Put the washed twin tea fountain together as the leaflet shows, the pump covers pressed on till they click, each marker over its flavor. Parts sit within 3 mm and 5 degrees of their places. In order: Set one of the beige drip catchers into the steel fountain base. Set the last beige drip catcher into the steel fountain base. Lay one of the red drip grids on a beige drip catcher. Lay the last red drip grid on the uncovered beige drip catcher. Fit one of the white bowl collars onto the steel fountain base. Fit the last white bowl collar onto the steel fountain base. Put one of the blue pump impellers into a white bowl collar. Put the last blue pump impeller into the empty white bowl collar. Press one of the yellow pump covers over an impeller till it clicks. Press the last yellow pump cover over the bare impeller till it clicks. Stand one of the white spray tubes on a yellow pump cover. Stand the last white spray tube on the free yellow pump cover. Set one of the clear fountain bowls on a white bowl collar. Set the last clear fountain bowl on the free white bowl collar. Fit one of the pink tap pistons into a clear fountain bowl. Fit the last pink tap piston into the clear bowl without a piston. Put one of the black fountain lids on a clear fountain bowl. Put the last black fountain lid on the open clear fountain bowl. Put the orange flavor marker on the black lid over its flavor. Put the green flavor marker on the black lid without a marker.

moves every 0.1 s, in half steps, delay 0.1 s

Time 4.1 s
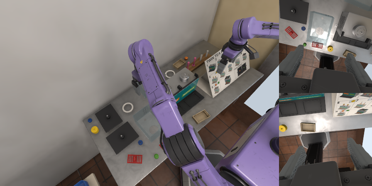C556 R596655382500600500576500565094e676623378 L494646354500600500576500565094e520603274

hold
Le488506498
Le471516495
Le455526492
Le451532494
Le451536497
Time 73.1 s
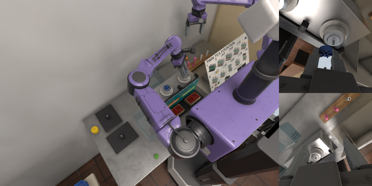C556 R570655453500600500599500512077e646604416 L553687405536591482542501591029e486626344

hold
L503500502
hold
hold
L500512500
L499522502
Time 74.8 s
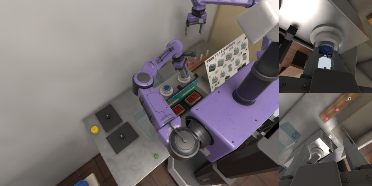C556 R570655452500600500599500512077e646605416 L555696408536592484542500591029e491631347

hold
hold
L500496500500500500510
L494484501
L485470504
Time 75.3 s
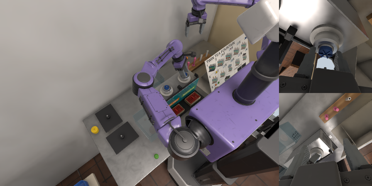C556 R570655453500600500599500512077e646605416 L555696408536592484542500591048e491631347

L466464501
R499500497500500500493 L441468494502500504522
R494508484 L406478483504500508500e439482462
R488516463 L374488473507500514500e427478451
R480534429498500499500 L353496464510500524500e420472437
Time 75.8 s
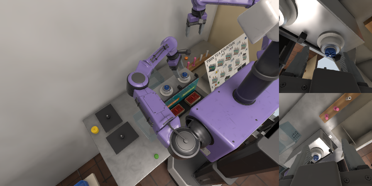C556 R570656451500600500599500512070e646604416 L543690407534593485542499591070e485627344

R474550396496500499500 L344504460514500533500e424466430
R468562372494502498500 L340510455519500544500e429464423
R467568362493502500500 L341514453520500549500e435466420
R465570358491502499500 L343520450521500551500e442470418
R466572357488500499500 L345526447521500548500e446480416
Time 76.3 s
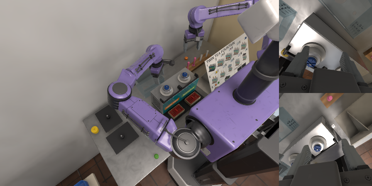C556 R563668427501600497599500511070e646605417 L509691398506600498541499591070e469620328

R463572357486500500500 L348530444518500541500e448494412
R463572357484500499500 L353534440514500533500e450508409
R463572357481502499500 L358538436509500526500e454518404
R463574357481502499500 L364540433505500518500e459528403
R462574359481502499500 L378538438503500509500
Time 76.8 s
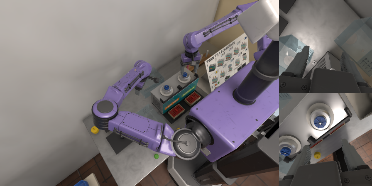C556 R556684396502599487599500511070e635604419 L477698385480598510542499591070e457620308

R461576361481500499500e396526512 L399534446
R460578362481500499500e387536506 L427526461
R462582363481500499500e382544500 L453518473499500502500
R460584365483502501500e377548490 L477508487
R461586368487502501500e373552477 L491502496
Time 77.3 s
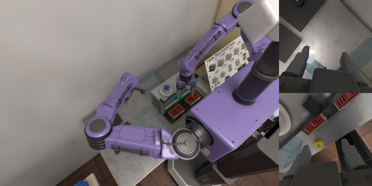C556 R547701366504596474599499510070e612610421 L459705375478597511542500591070e452625292

R462590371490502501500e373562467
R462592378492500502500e379566458
R468592394e394568453
R474586413496500502500e416560456
R484568441e445550468
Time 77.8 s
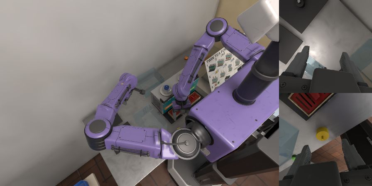C556 R540721340504594467599499510070e585623414 L458705375477597510542500591070e452625292

R490546464e467536478
R494526484499502502500e485516490
hold
R498502499
hold
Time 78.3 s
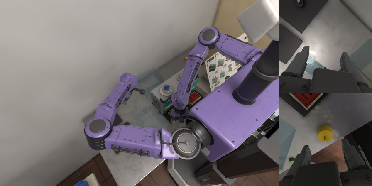C556 R538729333503594466600500509070e577630409 L458705375477597510542500591070e452625292

hold
R501516496
R501532488499498502500
R502554479
R501566477e478552478
R501566477
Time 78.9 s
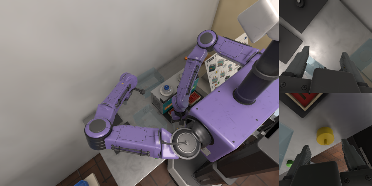C556 R538733332503594466600500510070e575633407 L458705375477597510542500591070e452625292

R501554481
R502538487
R501524491
R501512496
hold
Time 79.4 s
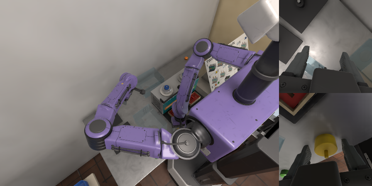C556 R539745328503594466600500510070e571641403 L458705375477597510542500591070e452625292

hold
R500500500500500500468
hold
R500502500
hold
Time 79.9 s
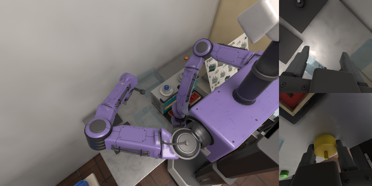C556 R539745328503594466600500510046e571641403 L458705375477597510542500591070e452625292

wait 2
R502482501 L482506491
R504460505e510474514 L461512479499498497500
R512424525e530446534 L423524460498496496500
R521400551e553426550 L395536444497492491500
R528382577e580410563 L373544431493486486500
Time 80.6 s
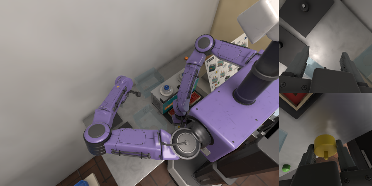C556 R540737330503594466600501510046e573637405 L450707371479597509540500591070e451626288

R534374593e604410565 L366546427493480478500
R535374605e623418561 L363546425491478477500
R535378613499500497500e637428554 L363546425493476478500
R531386622e641444541 L363548425495476482500
R530396628e641456530 L365548424497478486500
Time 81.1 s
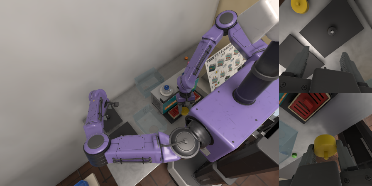C556 R547710352502594466600501509046e596618419 L420718355494600502526500597070e451632280

R527406636e635468518 L376548429498484492500
R525416642e623480508 L395546437
R521428651e605490501 L422536455498496499500
R521440656e586498497 L450524471500498500500
R518458649e560502497 L475514488
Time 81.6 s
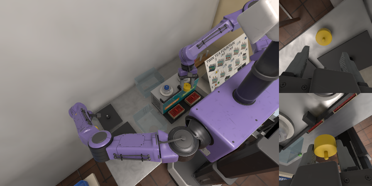C556 R552691382503594466600501509046e625612423 L397727341500600500517500599070e451639285

R516474634e540506498
R510488600 L498502499
R506496569
R502500537
hold
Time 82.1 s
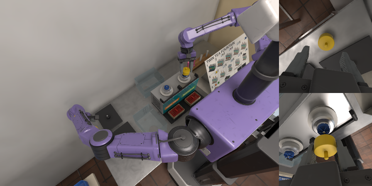C556 R554687406503594466600500510046e633613422 L394729340500600500517500599070e451641287

hold
hold
R502510501
R501524503
R501540503499500502500
R499550502
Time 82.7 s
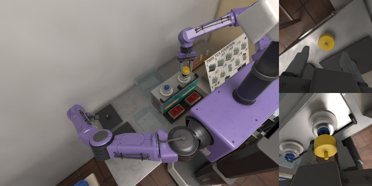C556 R555688407503594466600500510046e633613423 L394729339500600500517500599070e451641287

R500544500e496522507
R500532500e498522506
R500522500e499516504
R500516500
R500518500
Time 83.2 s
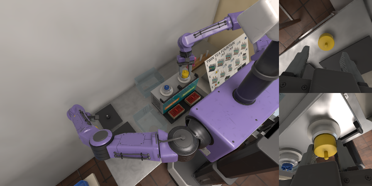C556 R554696407503594465600501510046e632617424 L394729339500600500517500599070e451641287

R500522500
hold
hold
R500520500
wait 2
R500518500 L496518507
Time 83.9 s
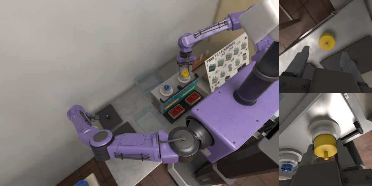C556 R554697407503594466600501510046e632618424 L395729339499600500517500599070e451641287

R500514500 L494536508498500499500
R500504500500500500500 L494562508
R500496500 L496574507
R500494500 L497572505
L499560502
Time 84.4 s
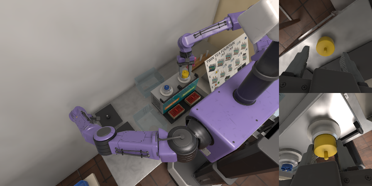C556 R554697407503594466600500510046e632617424 L394737340500600500517500599070e453646293

L500540500
L501528498
hold
hold
hold
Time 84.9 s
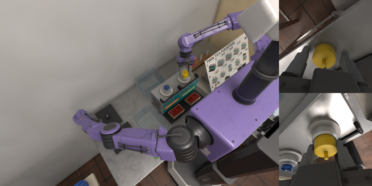C556 R554697407503594466600500510046e632617424 L394747341500600500517500599070e455653299

L501500498500500500467
hold
L498502499
hold
hold
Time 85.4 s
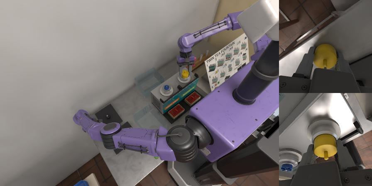C556 R554697407503594466600500510046e632617424 L394747341500600500517500599046e455653299

hold
R501500498
hold
hold
hold
R500500500
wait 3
R500500500500500500510 L501498498
R500500500500500500508 L501484498
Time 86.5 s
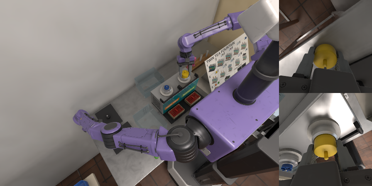C556 R554697407503594466600500510046e632617424 L394747341500600500517500599046e456654299

L505464503
L524442514
L552428527
L584418540
R502496501500500500511 L606410550e486430445
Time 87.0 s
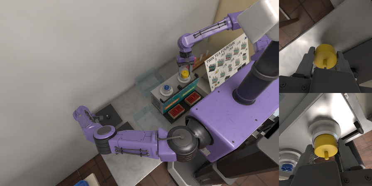C556 R554697407503594466600500510054e632617424 L399737343500600500517500599046e452645292

R500478507 L619410556e492440454
R499456516e502490497 L625412557e498452467
R502440530502502501500e513478492 L628416557e498456482
R507438548502504501470e518478491 L631420556e499460494
R524454583504510501500e529488493 L632424555e504462505
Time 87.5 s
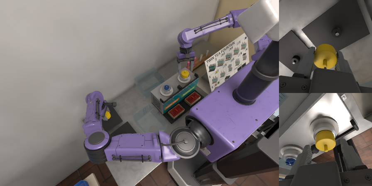C556 R554691410503594466600500509065e633615423 L422720354499600500517500599046e451632282

R541476614507518500500 L635428554e503464517
R559504638513532499500 L639432555e504466529
R572524644520546499500 L642436554
R583542642528560495500 L644440551
R592554636532570492500 L645444549e513460557
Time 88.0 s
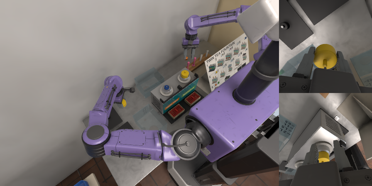C556 R565687437496597474599501488035e642615422 L454703367499600500517500599046e452623286

R598566626532572488500 L646448548e517460564
R603574620528566487500e542528492 L647454546e525460574
R606582612522554488500e529534496 L650458545e530458581
R606586605517540490500e521536497 L652464542e539460586
R600584589512524493500 L654470540e546462589
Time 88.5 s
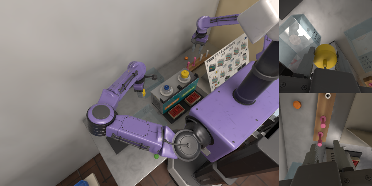C556 R587702464497600496582500443035e652620419 L486693377500600500516500599046e456614301

R588576573508512496500 L651476537e554466592
R566558552 L639482530e556474586
R544540532 L621488524e553478572
R522522514 L590494517e542488552
R508508506 L558498510
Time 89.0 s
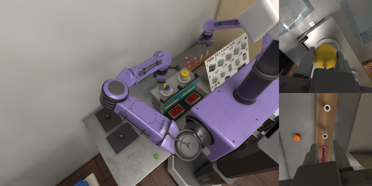C556 R602715476500600499577500436035e654626420 L515688384499600499517501599046e467607320

L530500506
hold
hold
hold
L499510502
L499524502
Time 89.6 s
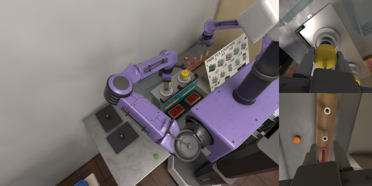C556 R603716477500600500577500437035e654627420 L523688385500600500517500599046e471606325

L499540502
L499548502e497528512
L498544499
L498534499
L500522500
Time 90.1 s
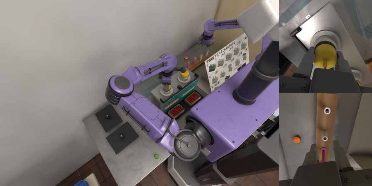C556 R603716477500600500577500437035e654627420 L522696386500600500517500599046e471610327

L500516500
L500518500
L500522500
hold
hold
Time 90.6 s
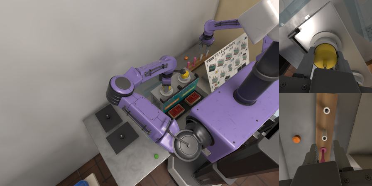C556 R603716477500600500577500437035e654627420 L522698386500600500516500599046e471611328

hold
R498518506 L500518500
R498534506 L500514500
R497556508498502499500 L500504500
R498566506 L500496500
R499566504 L500494500
